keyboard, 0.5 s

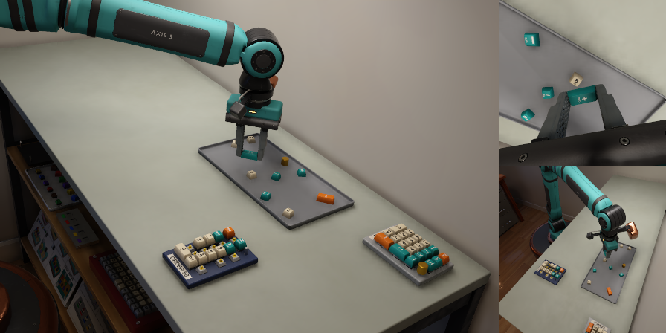R 51 595 1074, 0 100 1, -98 0 21, 36. Camera 658, 4 51 86, 100 -8 0

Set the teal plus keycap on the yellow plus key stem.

> a16 r4 s103 e44 x36
